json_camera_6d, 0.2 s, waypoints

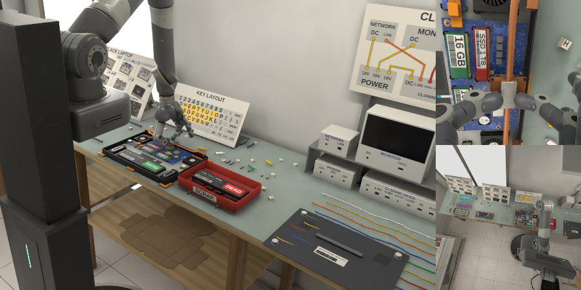R -193 -18 1620, 1 86 51, 62 -41 68, 13, tips 0 -19 158, 30 94 177, 0 18 162, -30 95 176. Base. Camera 768, 6 -89 -45
{"arm": {"position": [-0.193, -0.018, 1.620], "rotation": [-0.788, -0.310, 0.531, 0.615, -0.406, 0.676], "gripper": 0.013, "thumb": [0.000, -0.019, 0.158], "index": [0.030, 0.094, 0.177], "middle": [0.000, 0.018, 0.162], "ring": [-0.030, 0.095, 0.176]}, "base": [0.000, 0.000, 0.000]}

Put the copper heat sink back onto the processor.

{"arm": {"position": [-0.193, -0.008, 1.625], "rotation": [-0.789, -0.307, 0.533, 0.615, -0.392, 0.684], "gripper": 0.000, "thumb": [0.000, 0.002, 0.142], "index": [0.030, 0.094, 0.177], "middle": [0.000, -0.015, 0.139], "ring": [-0.030, 0.095, 0.175]}, "base": [0.000, 0.000, 0.000]}
